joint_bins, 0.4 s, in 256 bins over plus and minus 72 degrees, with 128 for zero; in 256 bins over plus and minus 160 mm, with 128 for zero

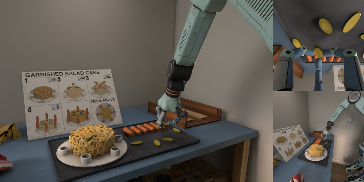R joints 10 31 108 16 13 -83, 535 -89 53, 34 -2 -94, 50 85 16, 22, tips 0 -20 132, 17 11 132, -14 8 131. Torso joints 270. Base. Camera -111 423 352, 85 -49 -19, -50 -87 1

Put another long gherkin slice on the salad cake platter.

112 124 124 106 135 156 33 128 128 128 128 128 128 128 128 128 128 128 128 128
